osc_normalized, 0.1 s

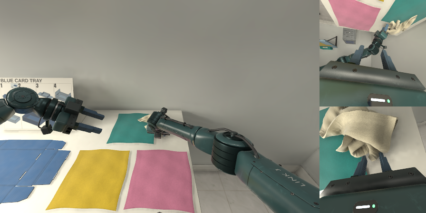R 647 -4 804, 48 -8 -87, -15 -99 1, 36. L 483 215 1029, 22 -77 -60, 97 14 18, 50. Base. Head 0 35. Camera 117 0 1364, 81 0 -58, 0 -100 0

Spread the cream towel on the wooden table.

[0.002, -0.001, -0.005, 0.000, 0.000, 0.000, 0.35, 0.000, 0.000, 0.000, 0.000, 0.000, 0.000, 0.09, 0.000, 0.000, 0.000, 0.000, 0.000]
